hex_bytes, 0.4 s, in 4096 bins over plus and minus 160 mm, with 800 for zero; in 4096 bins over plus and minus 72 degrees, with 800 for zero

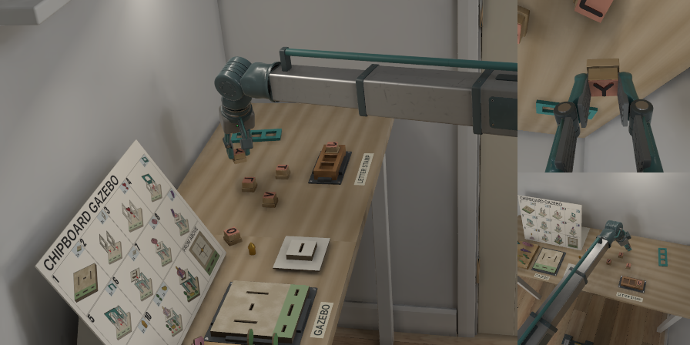R -153 923 1767, -10 93 36, -96 0 -26, 25. Base. Camera 1805, -6 49 87, 99 11 0

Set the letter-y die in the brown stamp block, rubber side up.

87C59A7CF9577FEB69D56800800800
